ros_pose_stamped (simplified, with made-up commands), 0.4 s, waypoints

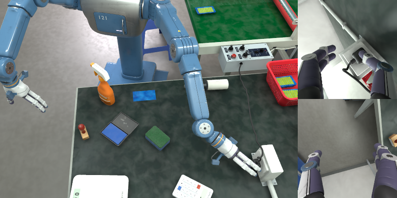R 659 -226 893, 0 0 -100, 0 100 0, 126, tips 0 -75 146, 12 74 147, -12 74 147. L 718 701 842, 35 87 -34, -62 -6 -78, 58, tips 0 38 145, 12 -36 147, -12 -38 147. Camera 1135 399 1776, -56 -12 -82, -21 98 0
right_pose: {position: {x: 0.6592, y: -0.2256, z: 0.8926}, orientation: {x: 0.000, y: -1.000, z: 0.000, w: 0.002}}
right_gripper: {position: 0.1261}
right_thumb: {thumb_x: 0.0000, thumb_y: -0.0749, thumb_z: 0.1456}
right_index: {index_x: 0.0115, index_y: 0.0736, index_z: 0.1467}
right_middle: {middle_x: -0.0115, middle_y: 0.0736, middle_z: 0.1467}
left_pose: {position: {x: 0.7184, y: 0.7014, z: 0.8423}, orientation: {x: -0.727, y: 0.379, z: 0.058, w: 0.570}}
left_gripper: {position: 0.0577}
left_thumb: {thumb_x: 0.0000, thumb_y: 0.0377, thumb_z: 0.1453}
left_index: {index_x: 0.0115, index_y: -0.0364, index_z: 0.1466}
left_middle: {middle_x: -0.0115, middle_y: -0.0377, middle_z: 0.1471}

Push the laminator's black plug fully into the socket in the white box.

right_pose: {position: {x: 0.6592, y: -0.2249, z: 0.8930}, orientation: {x: 0.000, y: -1.000, z: 0.000, w: 0.002}}
left_pose: {position: {x: 0.7095, y: 0.7156, z: 0.8404}, orientation: {x: -0.725, y: 0.379, z: 0.060, w: 0.571}}
left_gripper: {position: 0.0581}
left_thumb: {thumb_x: 0.0000, thumb_y: 0.0387, thumb_z: 0.1453}
left_index: {index_x: 0.0115, index_y: -0.0372, index_z: 0.1464}
left_middle: {middle_x: -0.0115, middle_y: -0.0373, middle_z: 0.1470}
